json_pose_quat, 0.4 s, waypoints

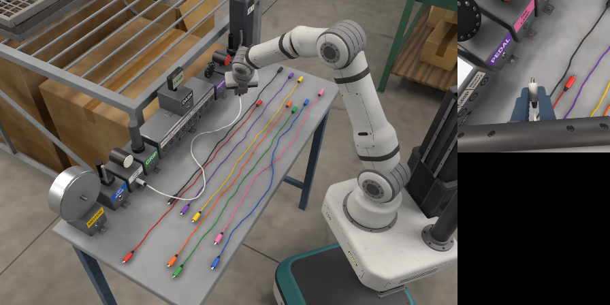R 298 -557 930, -8 -42 -90, -98 18 0, 13. Base. Camera 711 588 1956, -21 -63 -75, -95 31 0
{"arm": {"position": [0.298, -0.557, 0.930], "rotation": [0.168, 0.625, -0.749, 0.140], "gripper": 0.013}, "base": [0.000, 0.000, 0.000]}

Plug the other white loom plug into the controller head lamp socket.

{"arm": {"position": [0.373, -0.507, 0.921], "rotation": [0.128, 0.791, -0.570, 0.179], "gripper": 0.000}, "base": [0.000, 0.000, 0.001]}
